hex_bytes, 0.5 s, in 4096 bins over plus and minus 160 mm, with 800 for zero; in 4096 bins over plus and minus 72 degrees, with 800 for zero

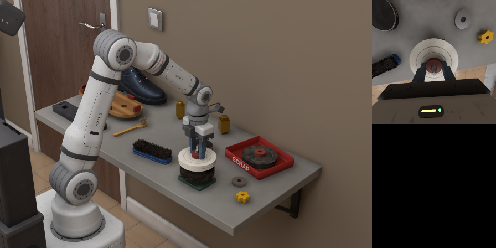R 48 1055 1716, 0 100 0, 61 0 -79, 39. Base. Camera 1169, 0 48 88, 100 -1 0

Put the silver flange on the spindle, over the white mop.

800800800800800800760800800800
